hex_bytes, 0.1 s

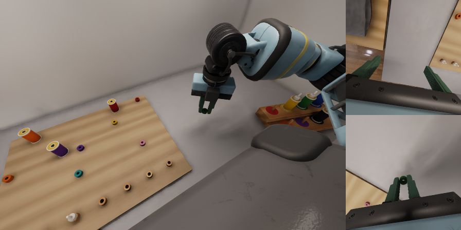R 110 328 300, -1 100 0, 99 1 -17, 19. L -545 239 -147, 0 100 0, 87 0 50, 110. Base. Head -30 50. Camera 420, 0 77 64, 100 0 0

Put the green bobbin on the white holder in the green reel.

8699247C5800800800FFF800800800800800800000800800800800800
